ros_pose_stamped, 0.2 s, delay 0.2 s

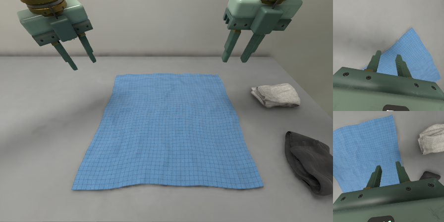R 588 -172 314, 13 3 -99, 1 -100 -2, 38. L 603 225 293, 14 0 -99, 61 -79 8, 40. Base. Head 0 50. Camera 266 0 485, 64 0 -77, 0 -100 0
right_pose: {position: {x: 0.5877, y: -0.1720, z: 0.3136}, orientation: {x: -0.998, y: -0.004, z: -0.066, w: 0.013}}
right_gripper: {position: 0.0383}
left_pose: {position: {x: 0.6031, y: 0.2247, z: 0.2925}, orientation: {x: 0.944, y: 0.323, z: 0.065, w: 0.020}}
left_gripper: {position: 0.0404}
base: {forward: 0.0000, left: 0.0000, turn_left: 0.000}
head: {pan: -0.001, tilt: 0.873}

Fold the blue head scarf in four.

right_pose: {position: {x: 0.6054, y: -0.1747, z: 0.3066}, orientation: {x: -0.994, y: 0.092, z: -0.060, w: 0.019}}
left_pose: {position: {x: 0.6182, y: 0.2200, z: 0.2864}, orientation: {x: 0.925, y: 0.374, z: 0.062, w: 0.024}}
